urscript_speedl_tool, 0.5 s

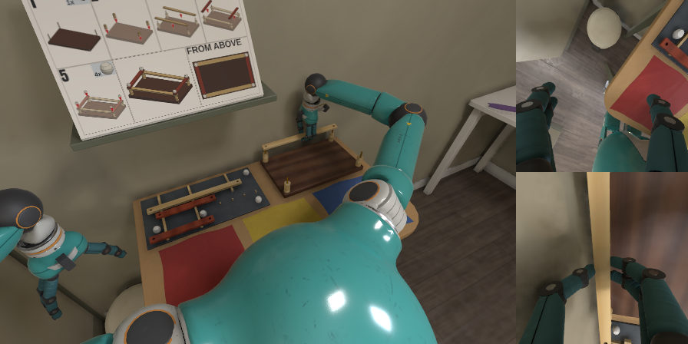R 165 620 857, -6 98 18, 41 19 -89, 17, tips 0 -17 146, 12 17 147, -12 17 146. L -375 535 239, 0 100 1, 60 -1 80, 126, tips 0 75 145, 12 -74 147, -12 -74 147. Base. Camera 719, -2 69 72, 100 3 0

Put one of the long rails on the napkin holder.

speedl(in_tool([0.000, 0.003, 0.015, 0.00, 0.00, 0.00]), a=5) # right
rq_move(252) # right
set_thumb([0.000, 0.000, 0.000]) # right
set_index([0.000, 0.000, 0.000]) # right
set_middle([0.000, 0.000, 0.000]) # right
speedl(in_tool([0.000, 0.000, 0.000, 0.00, 0.00, 0.00]), a=5) # left
rq_move(0) # left
set_thumb([0.000, 0.000, 0.000]) # left
set_index([0.000, 0.000, 0.000]) # left
set_middle([0.000, 0.000, 0.000]) # left
set_base([0.000, 0.000, 0.000])
